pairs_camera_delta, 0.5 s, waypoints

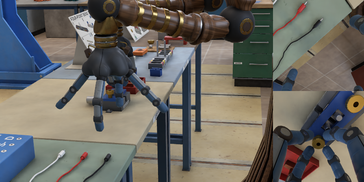R -74 -36 1763, 3 96 29, -93 -8 35, 34, tips 0 -27 179, 26 0 179, 0 27 179, -27 0 179. L -70 57 1220, 4 96 29, 24 -29 93, 162, tips 0 91 179, 144 0 160, 0 -91 179, -146 0 158. Base. Camera 1352, -4 -96 -29

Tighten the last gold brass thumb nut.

R: position x=-1 y=+0 z=+0 rotation rx=-2.0 ry=-55.5 rz=-17.1 thumb thumb_x=+0 thumb_y=+0 thumb_z=+0 index index_x=+0 index_y=+0 index_z=+0 middle middle_x=+0 middle_y=+0 middle_z=+0 ring ring_x=+0 ring_y=+0 ring_z=+0 | L: position x=+0 y=+0 z=+0 grip=+1 thumb thumb_x=+0 thumb_y=+0 thumb_z=+0 index index_x=+3 index_y=+0 index_z=-3 middle middle_x=+0 middle_y=+0 middle_z=+0 ring ring_x=+0 ring_y=+0 ring_z=+0
